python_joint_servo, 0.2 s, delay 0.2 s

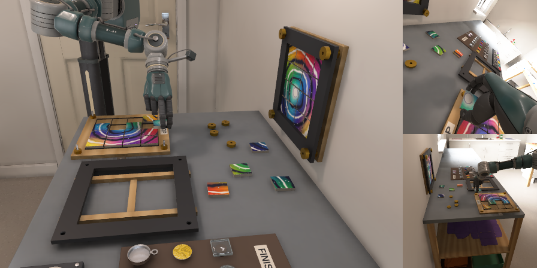R joints 82 89 -95 99 46 -73 91, 454 -579 79, 3 -6 -100, 35 -93 6, 44, tips 15 17 124, 24 75 126, 6 76 125, -10 42 56, -22 42 51. Torso joints 666. Base. Camera 719 -1346 452, -18 87 -46, 98 21 2
arm.servo_j([1.430, 1.555, -1.654, 1.721, 0.799, -1.272, 1.581])
arm.gripper.move(0.044)
arm.move_thumb(0.015, 0.017, 0.124)
arm.move_index(0.024, 0.075, 0.126)
arm.move_middle(0.006, 0.076, 0.125)
arm.move_ring(-0.010, 0.042, 0.056)
arm.move_little(-0.022, 0.042, 0.051)
torso.move(0.666)
base.move(0.000, 0.000, 0.000)

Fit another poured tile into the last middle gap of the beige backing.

arm.servo_j([1.355, 1.816, -1.666, 2.081, 0.679, -1.308, 1.728])
arm.gripper.move(0.029)
arm.move_thumb(0.016, 0.028, 0.123)
arm.move_index(0.023, 0.068, 0.124)
arm.move_middle(0.006, 0.071, 0.124)
arm.move_ring(-0.011, 0.043, 0.056)
arm.move_little(-0.021, 0.041, 0.052)
